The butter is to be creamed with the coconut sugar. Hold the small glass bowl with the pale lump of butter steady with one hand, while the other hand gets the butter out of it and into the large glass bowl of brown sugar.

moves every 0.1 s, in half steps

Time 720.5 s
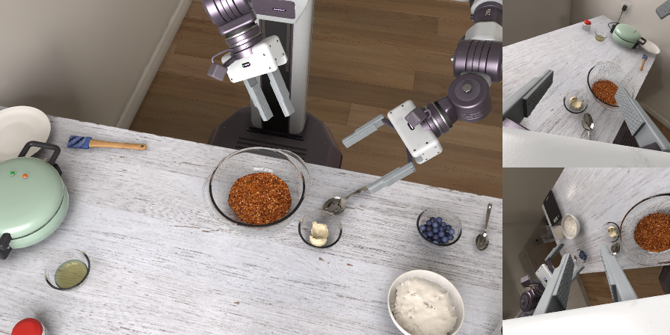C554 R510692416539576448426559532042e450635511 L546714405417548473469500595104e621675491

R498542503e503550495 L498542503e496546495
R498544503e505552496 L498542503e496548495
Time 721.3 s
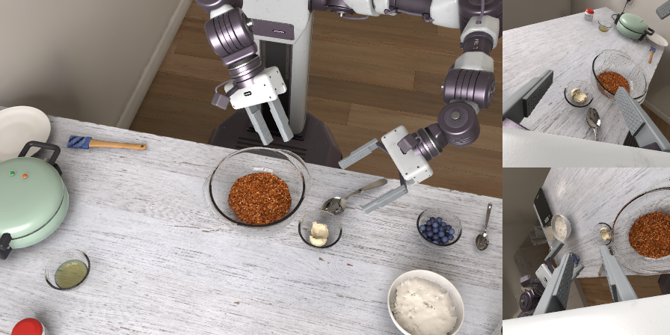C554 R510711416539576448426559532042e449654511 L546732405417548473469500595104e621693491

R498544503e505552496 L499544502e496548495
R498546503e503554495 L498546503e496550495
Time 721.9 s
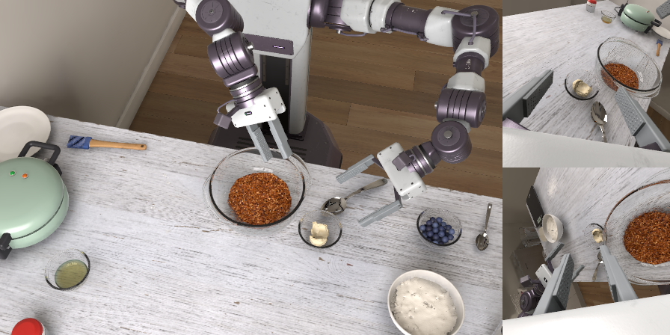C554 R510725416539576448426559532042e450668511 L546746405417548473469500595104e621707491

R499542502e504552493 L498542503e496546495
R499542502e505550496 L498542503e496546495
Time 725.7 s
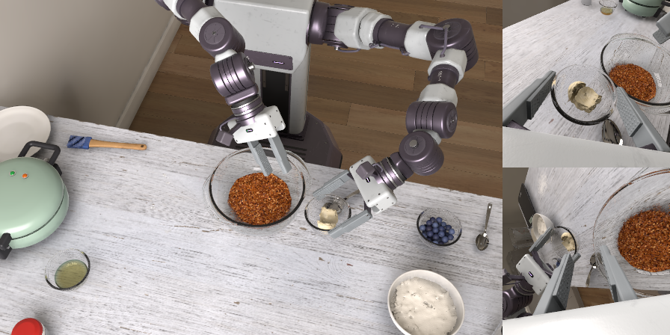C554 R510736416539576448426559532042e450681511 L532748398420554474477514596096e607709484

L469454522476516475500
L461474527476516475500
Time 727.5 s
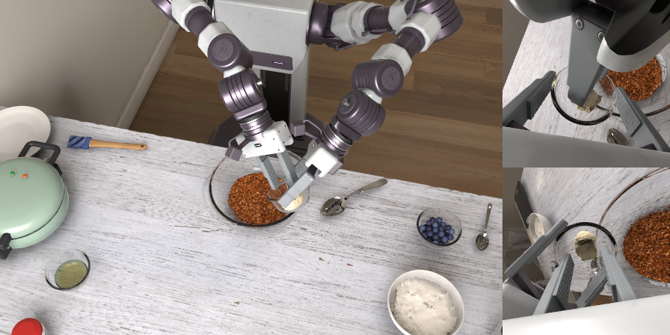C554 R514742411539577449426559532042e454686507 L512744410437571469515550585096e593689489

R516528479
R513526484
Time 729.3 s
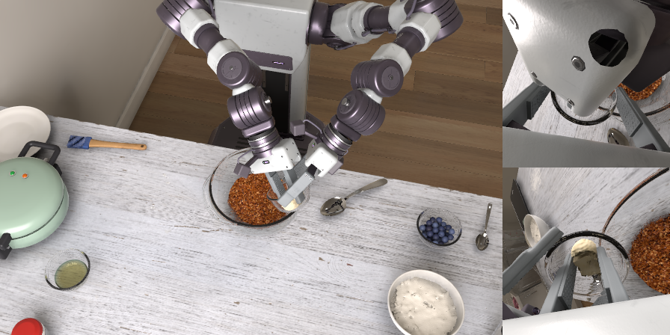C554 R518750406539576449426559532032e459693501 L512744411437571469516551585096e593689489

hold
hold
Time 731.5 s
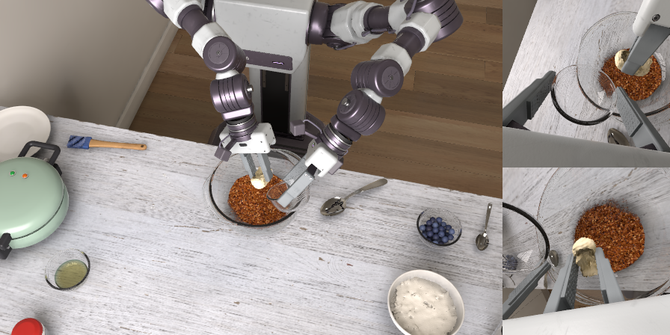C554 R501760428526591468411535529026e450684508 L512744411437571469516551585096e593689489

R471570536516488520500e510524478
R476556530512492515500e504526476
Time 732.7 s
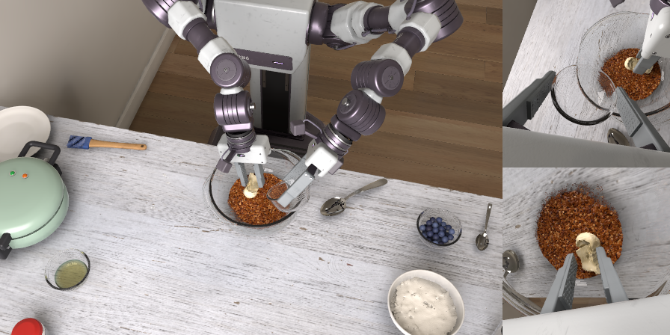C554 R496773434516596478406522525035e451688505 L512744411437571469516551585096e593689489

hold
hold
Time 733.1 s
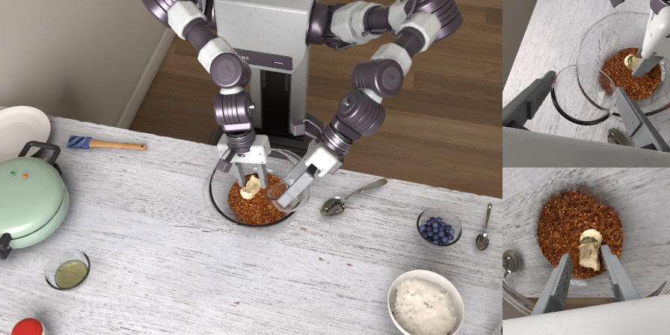C554 R496773434516596478406522525045e451688505 L512744411437571469516551585096e593689489

R497482505
R495464508
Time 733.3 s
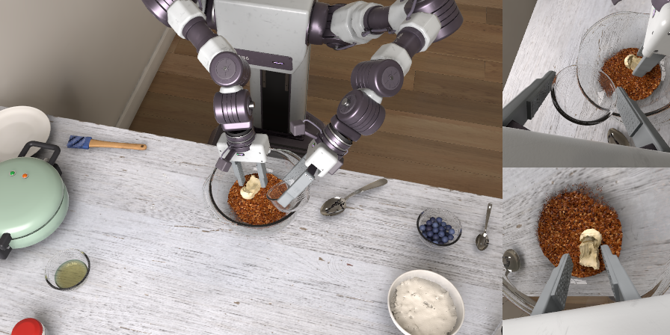C554 R495771434516596478406522525045e451687505 L512744410437571469516551585096e593689489

R492438512
R490422515 L502496501501498503500
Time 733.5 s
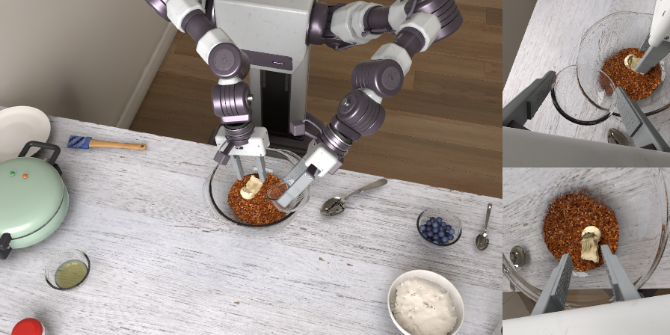C554 R495765435516596478406522525045e451685507 L512744411437571469516551585096e593689489

R489408517 L512494496506494506500
R488404518 L526494486513490513500
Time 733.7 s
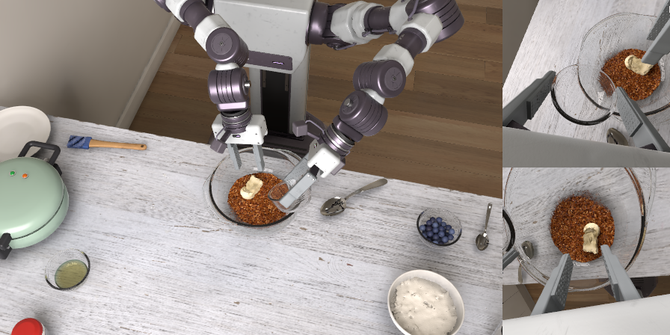C554 R494756436516596478406522525045e451681511 L513743410436570469512549586096e594690489

R489406517 L541492477520486520500
R490416515 L551492469526482526500
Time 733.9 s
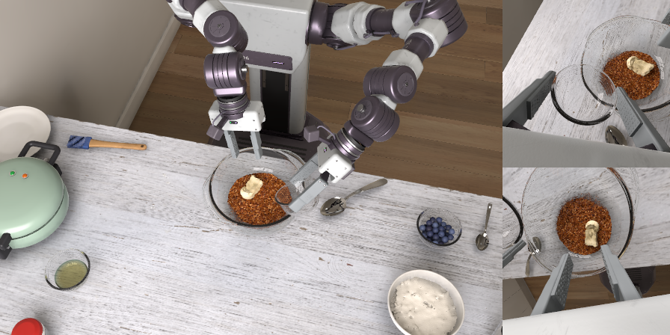C554 R493747438516596478406522525045e451678515 L518743407432567471505543590096e597693488

R492436512 L558490466527480528500
R493456510 L556496465529480529500
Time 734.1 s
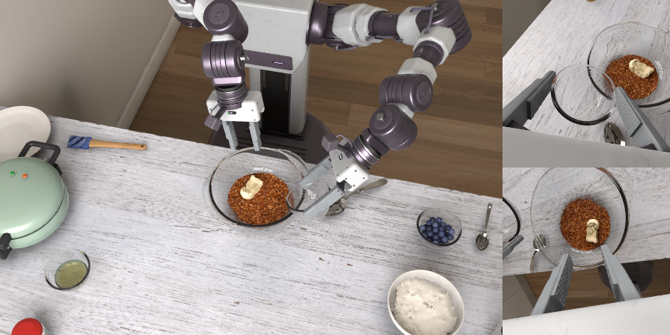C554 R492741438516596478406522525045e453676517 L524742404428563473494534594096e600697487

R496478507 L551506469529480529500
L544524474529480529500
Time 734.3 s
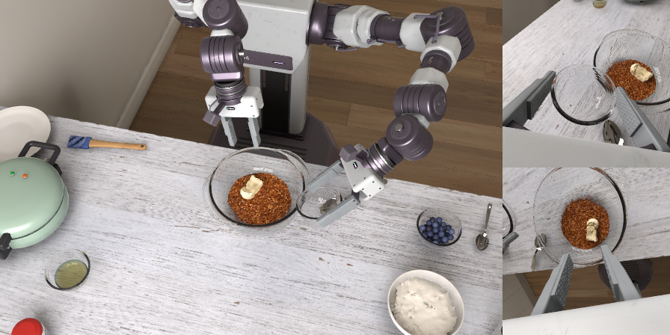C554 R492740439516596478406522525045e453675518 L528743400423559474485524596096e603702485

R498498503 L531548482526480526500
L515568491523482523500
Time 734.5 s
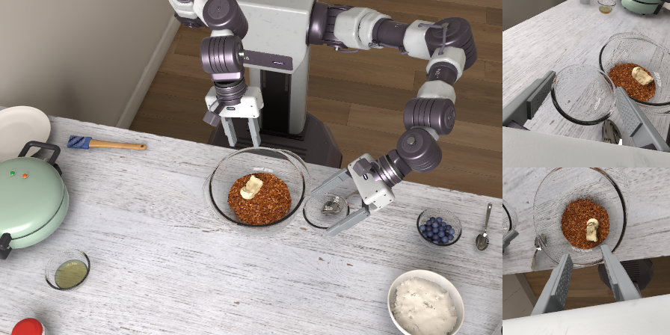C554 R492740439516596478406522525045e453675518 L531749398420554474477514596096e606708484

R498498503 L503578499520486520500
L498578503516488515500
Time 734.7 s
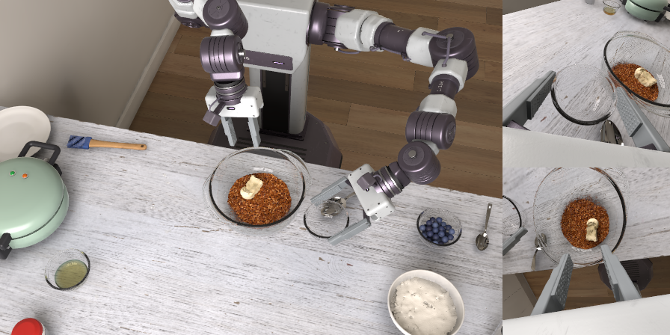C554 R492740439516596478406522525045e453675518 L532757398418551474472505596096e609714483

L498568503510492511500
L497552505506496506500
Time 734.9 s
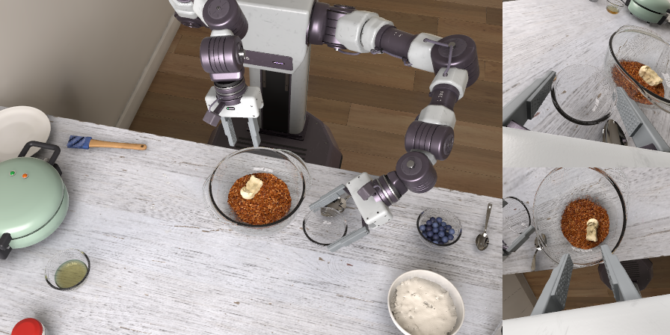C554 R492740439516596478406522525045e453675518 L532763398417549473470501595096e611719483

L499538504
L499526504
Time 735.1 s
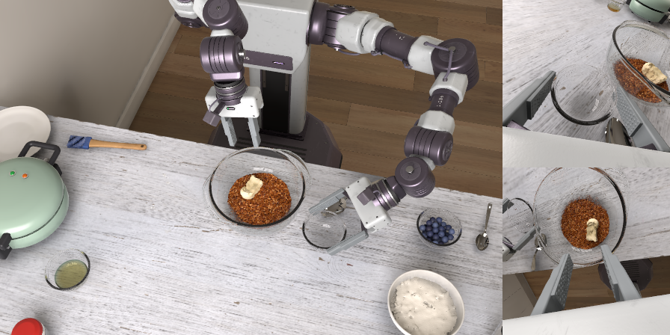C554 R492740439516596478406522525045e453675518 L532767399417549473469500595096e612722482

L499514502
L499504502
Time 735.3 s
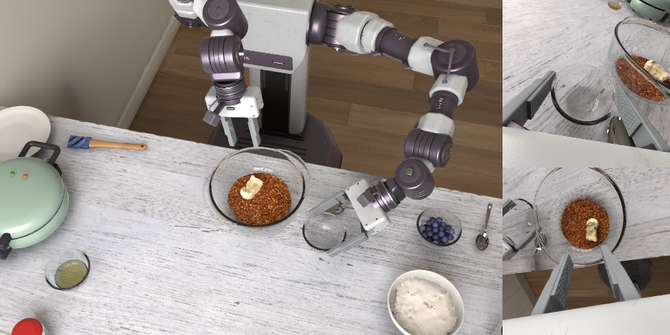C554 R492740439516596478406522525045e453675518 L532768398417549473470500595096e612722482

hold
hold
L498500503500500500510
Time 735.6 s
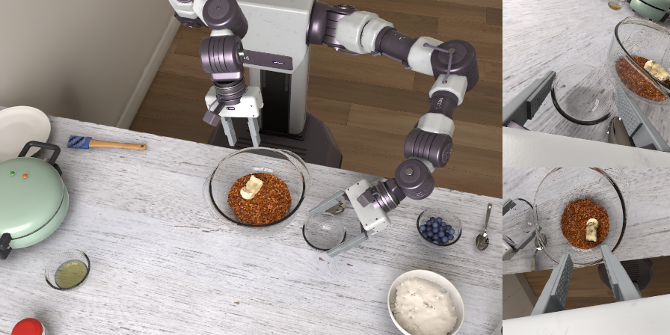C554 R492740439516596478406522525045e453675518 L532768398417548473470501595096e612722482

hold
hold
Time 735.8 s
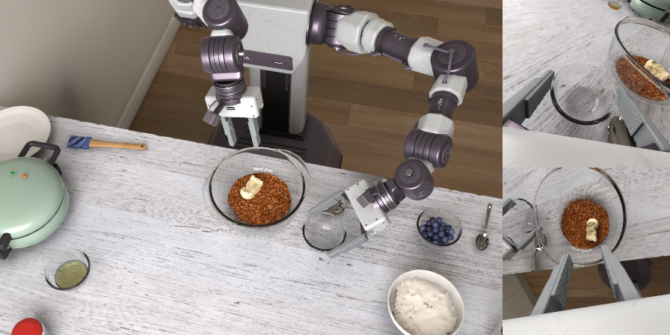C554 R492740439516596478406522525045e453675518 L531769399417548473470500595104e612723482

hold
L504488505
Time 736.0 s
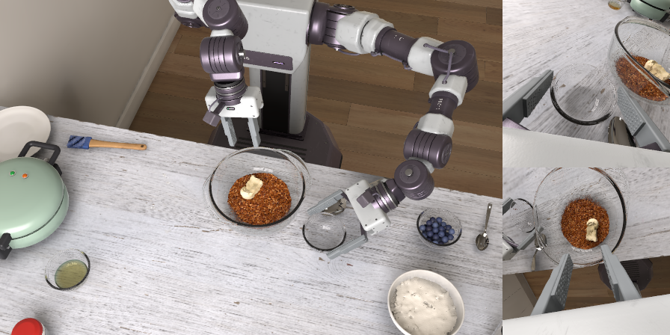C554 R492740439516596478406522525045e453675518 L531768399417548473470500595104e612723482

L513478506
L527460510
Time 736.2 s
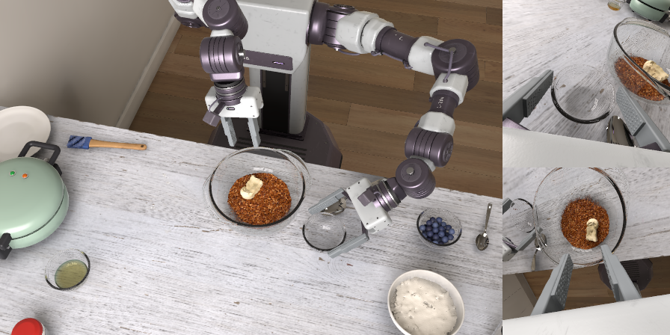C554 R492740439516596478406522525045e453675518 L532767399417548473470500595104e612722483

L539442514
L546430518
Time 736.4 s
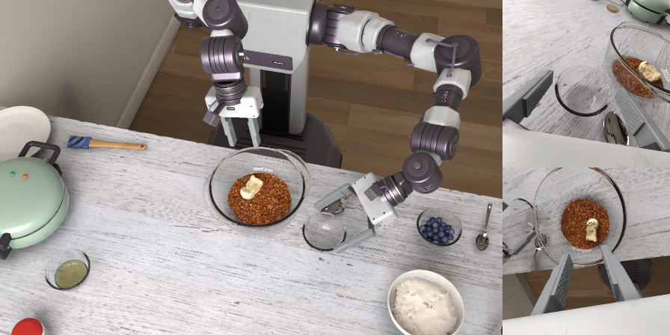C554 R492740439516596478406522525045e453675518 L536762400417548473469500595104e614720485

L547426519
L540438516
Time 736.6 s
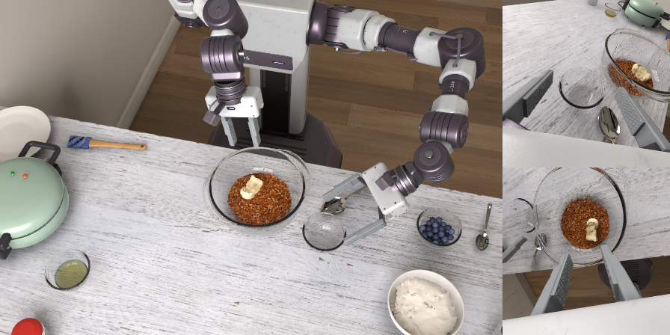C554 R492740439516596478406522525045e453675518 L541755402417548473469500595104e616718488

L530452513
L516472508
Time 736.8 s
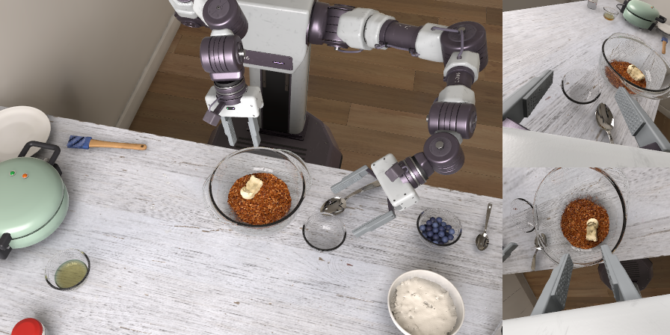C554 R492740439516596478406522525045e453675518 L544750403417548473469500595104e617716490

L507486504
hold
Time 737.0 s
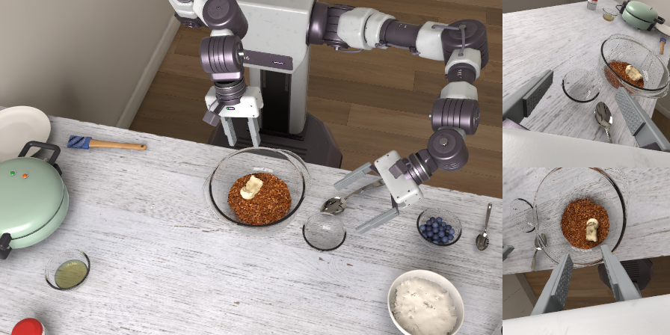C554 R492740439516596478406522525045e453675518 L545749403417548473469500595104e617715491

hold
L498498503
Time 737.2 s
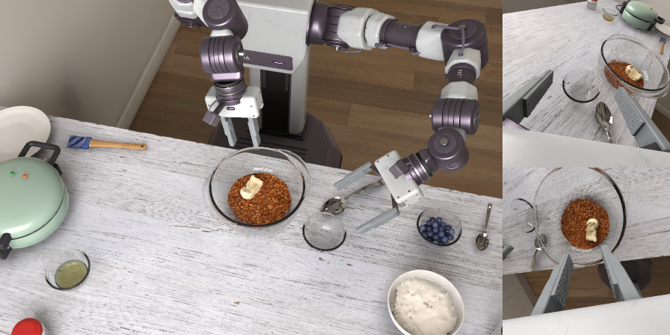C554 R492740439516596478406522525045e453675518 L545749403417548473469500595104e617715491

hold
hold
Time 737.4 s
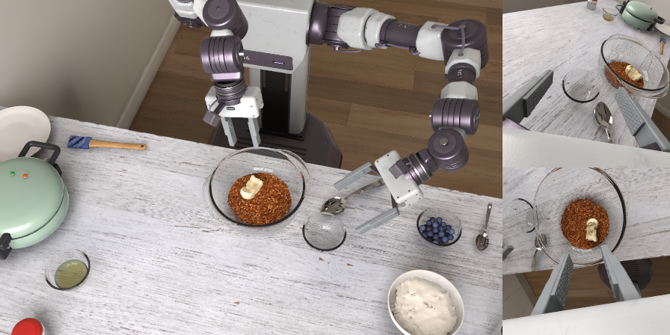C554 R492740439516596478406522525045e453675518 L545749403417548473470500595104e617715491

hold
hold
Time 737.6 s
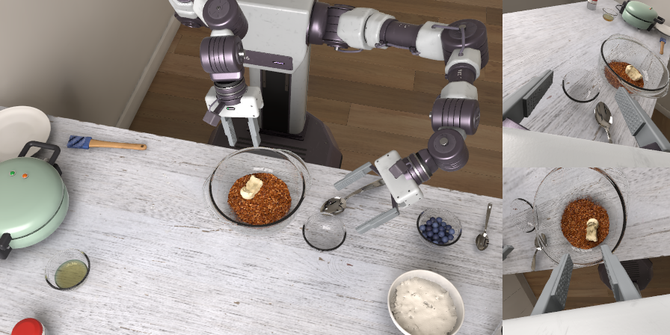C554 R492740439516596478406522525045e453675518 L545749403417548473470500595104e617715491

hold
hold
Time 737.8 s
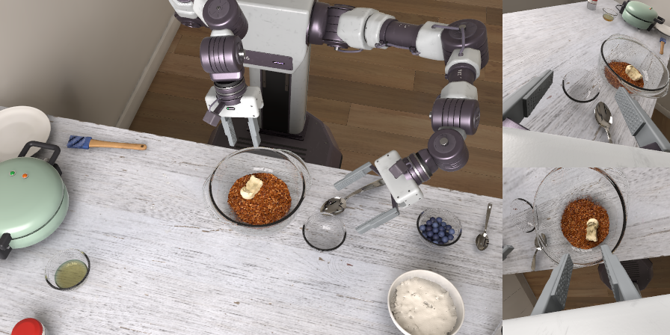C554 R492740439516596478406522525045e453675518 L545749403417548473470500595104e617715491

done
